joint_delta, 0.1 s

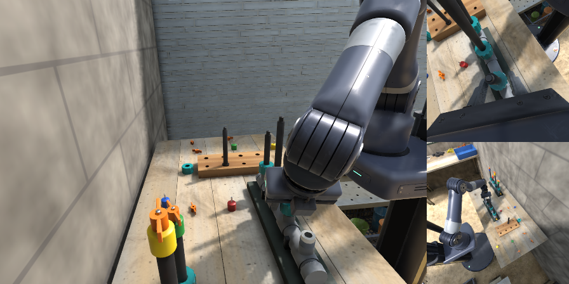R joints -43 57 62 -19 89 -31, 451 265 95, -11 -55 -83, -98 20 1, 49. Torso joints 514. Base. Camera 628 636 401, -7 -92 -39, -99 10 -4

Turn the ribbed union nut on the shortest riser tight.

R460450602405383357500
